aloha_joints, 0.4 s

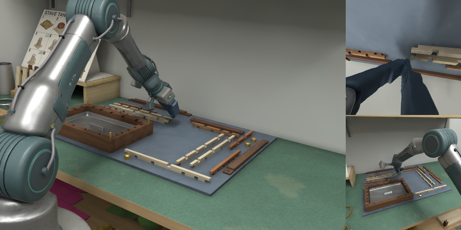R joints -16 44 82 -53 27 76, 803 125 50, 63 -20 -75, 30 95 0, 0. Torso joints 78. Base. Camera -363 -600 506, 80 51 -32, 55 -83 6
[-0.275, 0.770, 1.435, -0.931, 0.468, 1.329, 0.00, 0.078, 0.000, 0.000, 0.000]

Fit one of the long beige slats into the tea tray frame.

[-0.276, 0.788, 1.438, -0.970, 0.455, 1.372, 0.00, 0.078, 0.000, 0.000, 0.000]
